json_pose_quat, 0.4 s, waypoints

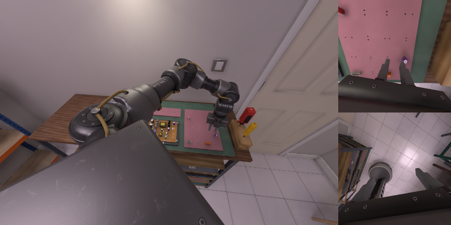R 451 -445 384, 0 0 -100, 0 -100 0, 110. L 574 245 83, 0 0 -100, 60 -80 0, 28. Base. Head 54 47. Camera 98 64 691, 40 56 -73, 81 -59 0
{"right": {"position": [0.451, -0.445, 0.384], "rotation": [0.000, 1.000, 0.000, 0.000], "gripper": 0.110}, "left": {"position": [0.574, 0.245, 0.083], "rotation": [0.001, 0.949, 0.314, -0.001], "gripper": 0.028}, "base": [0.000, 0.000, 0.000], "head": [0.942, 0.812]}

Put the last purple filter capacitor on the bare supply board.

{"right": {"position": [0.451, -0.444, 0.385]}, "left": {"position": [0.595, 0.217, 0.065], "rotation": [-0.001, 0.914, 0.405, -0.001]}, "head": [0.939, 0.813]}
